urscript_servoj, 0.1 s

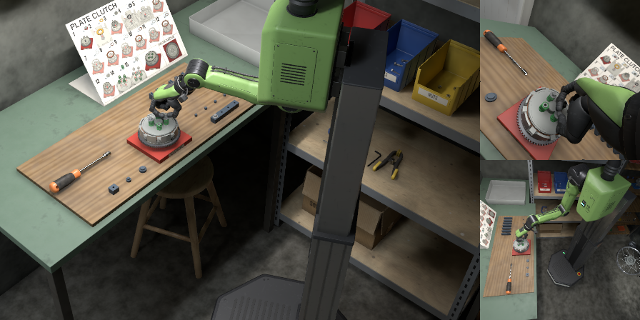R joints -5 11 106 -65 18, 458 -233 965, 0 0 -100, 97 -23 0, 0, tips 13 37 107, 24 54 109, 6 43 71, -10 41 62. Torso joints 931. Base. Camera -65 1304 2317, 13 -71 -69, -98 -21 4
servoj([-0.0888, 0.1858, 1.8436, -1.1343, 0.3101])
rq_move(255)
set_thumb([0.013, 0.037, 0.107])
set_index([0.024, 0.054, 0.109])
set_middle([0.006, 0.043, 0.071])
set_ring([-0.010, 0.041, 0.062])
set_torso([0.931])
set_base([0.000, 0.000, 0.0000])

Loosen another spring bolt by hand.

servoj([-0.0891, 0.1861, 1.8429, -1.1331, 0.3095])
set_thumb([0.007, 0.035, 0.106])
set_index([0.028, 0.056, 0.108])
set_base([0.000, 0.000, -0.0001])
